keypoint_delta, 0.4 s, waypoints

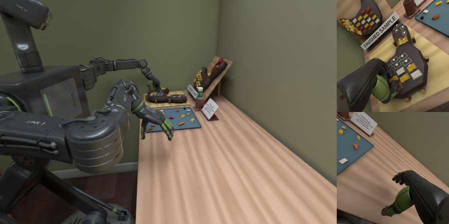R -63 374 607, -1 100 0, 100 1 7, 88, tips 15 -5 124, 21 98 125, 4 98 126, -12 99 122, -28 99 105. L -123 408 1267, -17 98 -1, -98 -17 -12, 3, tips 18 -34 106, 18 -59 108, 6 -44 65, -10 -42 57, -22 -42 52. Base. Camera 461, -2 41 91, 100 4 0

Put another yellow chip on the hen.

R500500500500500500500500500t500500500i500500500m500501499r500500500l500501500 L500502500495498500504500501t500503500i500497500m500500500r500500500l500500500 B500500500
